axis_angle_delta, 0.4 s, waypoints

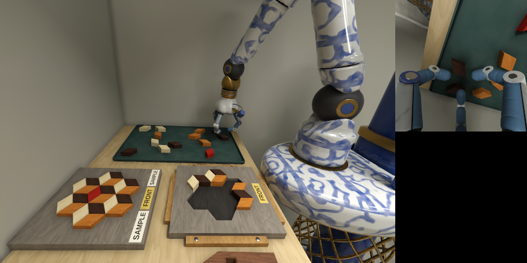R 324 -216 43, 5 -9 -99, 100 -8 5, 43, tips 0 -30 133, 26 15 133, -25 14 133. Base. Camera 462 467 338, -5 -91 -41, -100 3 5

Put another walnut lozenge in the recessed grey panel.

position: -0.2 -0.9 -0.6; rotation: -0.04 0.10 0.99 4.2; gripper: 4.2; thumb: 0.0 0.0 0.0; index: 0.0 0.1 0.0; middle: 0.0 0.0 -0.1
base: 0.0 0.1 0.0
